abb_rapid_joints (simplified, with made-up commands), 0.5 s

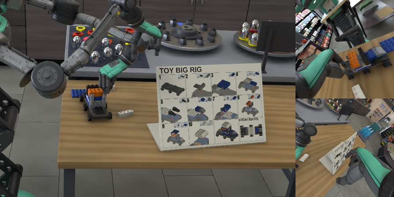R joints 65 27 -32 93 49 -94 12, 581 -132 345, 0 1 -100, 91 41 1, 50, tips 15 2 124, 15 92 125, 6 43 74, -10 40 66, -21 39 60. L joints 76 12 -83 48 108 -104 -123, 469 61 108, -6 -2 -100, 94 33 -6, 0, tips 15 -40 124, 17 -51 125, 6 -44 69, -10 -41 61, -22 -40 55. Torso joints 305. Base. Camera 350 -1650 969, 15 88 -46, 99 -12 8
T_ROB_R: MoveAbsJ [64.7,26.7,-31.8,92.5,48.6,-93.8,12.2], v10, fine, tool0;
T_ROB_R: g_MoveTo 50.4;
T_ROB_R: Set_thumb [15.2,2.2,124.5];
T_ROB_R: Set_index [15.2,92.0,125.3];
T_ROB_R: Set_middle [6.2,43.2,74.2];
T_ROB_R: Set_ring [-9.8,40.1,65.9];
T_ROB_R: Set_little [-21.2,38.8,59.7];
T_ROB_L: MoveAbsJ [75.7,11.7,-83.4,47.8,108.3,-103.7,-123.3], v10, fine, tool0;
T_ROB_L: g_MoveTo 0.0;
T_ROB_L: Set_thumb [14.7,-40.3,124.2];
T_ROB_L: Set_index [16.6,-51.1,125.3];
T_ROB_L: Set_middle [6.0,-43.6,68.9];
T_ROB_L: Set_ring [-10.3,-41.0,61.0];
T_ROB_L: Set_little [-21.7,-40.3,55.2];
Set_torso [305.4];
Set_base [0.0,0.0,0.0];

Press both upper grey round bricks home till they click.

T_ROB_R: g_MoveTo 50.7;
T_ROB_R: Set_thumb [15.3,2.6,124.0];
T_ROB_R: Set_index [15.2,92.2,125.2];
T_ROB_R: Set_middle [6.2,43.5,73.9];
T_ROB_R: Set_ring [-10.0,40.0,65.1];
T_ROB_R: Set_little [-20.9,38.7,59.8];
T_ROB_L: MoveAbsJ [75.0,12.1,-83.5,47.7,107.9,-103.3,-124.0], v20, fine, tool0;
T_ROB_L: Set_thumb [14.8,-44.3,122.3];
T_ROB_L: Set_index [17.6,-47.3,124.4];
T_ROB_L: Set_middle [5.9,-43.6,68.8];
T_ROB_L: Set_ring [-10.5,-41.2,60.9];
T_ROB_L: Set_little [-21.4,-40.2,55.0];
Set_base [0.1,-0.1,0.0];
